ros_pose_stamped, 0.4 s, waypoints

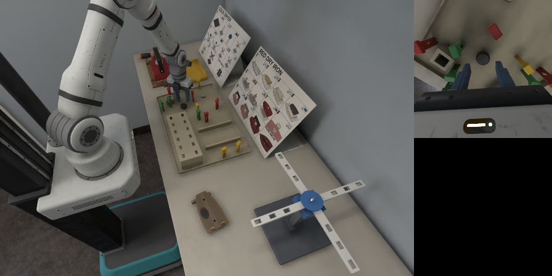R 424 328 72, -1 -1 -100, 76 -65 0, 48. Base. Camera 305 -519 811, 16 60 -78, 95 -31 -4
pose: {position: {x: 0.4238, y: 0.3284, z: 0.0721}, orientation: {x: 0.909, y: 0.416, z: -0.004, w: 0.001}}
gripper: {position: 0.0476}
base: {forward: 0.0000, left: 0.0000, turn_left: 0.000}

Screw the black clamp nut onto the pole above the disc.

pose: {position: {x: 0.4229, y: 0.3275, z: 0.0377}, orientation: {x: 0.827, y: 0.562, z: -0.004, w: 0.002}}
base: {forward: -0.0001, left: 0.0000, turn_left: 0.000}
